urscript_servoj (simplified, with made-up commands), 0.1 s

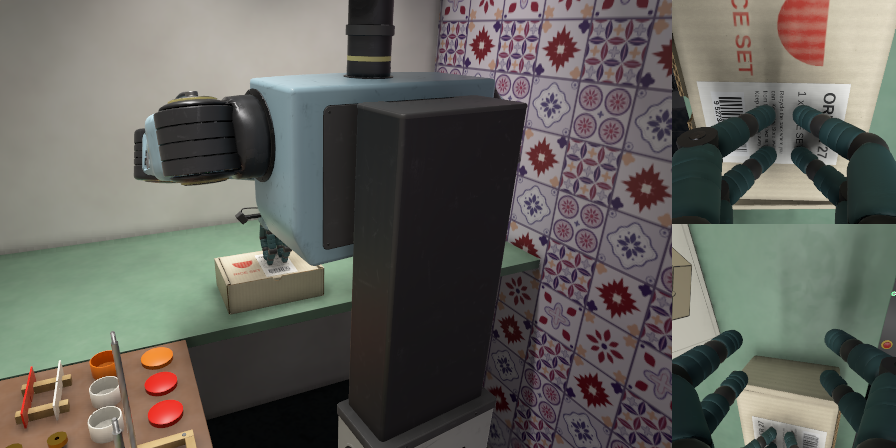R joints 50 59 -71 123 50 -82 -110, 426 -207 135, 26 -2 -96, -96 12 -26, 60, tips 18 -38 131, 19 38 131, -19 38 131, -19 -38 131. L joints 75 5 -100 72 78 -74 -118, 469 -28 91, 1 0 -100, 99 -12 1, 12, tips 19 14 131, 19 -14 131, -19 -14 131, -19 14 131. Torso joints 788. Base. Camera -526 389 607, 80 -47 -37, -50 -86 1
right: servoj([0.8644, 1.0217, -1.2455, 2.1535, 0.8674, -1.4227, -1.9129])
right: rq_move(117)
right: set_thumb([0.018, -0.038, 0.131])
right: set_index([0.019, 0.038, 0.131])
right: set_middle([-0.019, 0.038, 0.131])
right: set_ring([-0.019, -0.038, 0.131])
left: servoj([1.3074, 0.0946, -1.7528, 1.2493, 1.3667, -1.2929, -2.0561])
left: rq_move(228)
left: set_thumb([0.019, 0.014, 0.131])
left: set_index([0.019, -0.014, 0.131])
left: set_middle([-0.019, -0.014, 0.131])
left: set_ring([-0.019, 0.014, 0.131])
set_torso([0.788])
set_base([0.000, 0.000, 0.0000])

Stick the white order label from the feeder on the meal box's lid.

right: servoj([0.8659, 1.0198, -1.2469, 2.1576, 0.8636, -1.4304, -1.9084])
left: servoj([1.3272, 0.1320, -1.7433, 1.3395, 1.3704, -1.3186, -2.0102])
left: rq_move(227)
left: set_index([0.019, -0.014, 0.132])
left: set_middle([-0.019, -0.014, 0.132])
set_base([0.000, 0.000, -0.0004])
